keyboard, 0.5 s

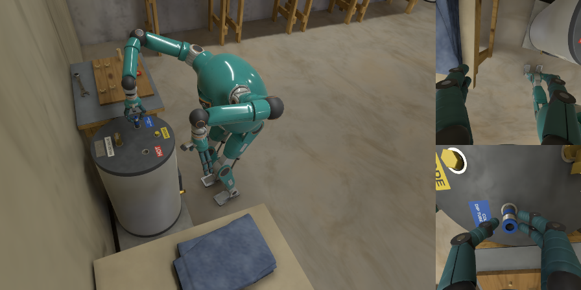R -423 1138 1269, 0 100 0, -94 0 -34, 31, tips 0 -25 146, 12 24 147, -12 24 146. L -46 972 830, 0 100 0, -52 0 85, 126, tips 0 75 145, 12 -74 147, -12 -74 147. Base. Camera 2001, 2 73 69, 100 -3 0

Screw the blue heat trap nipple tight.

R> a2 w1 q62
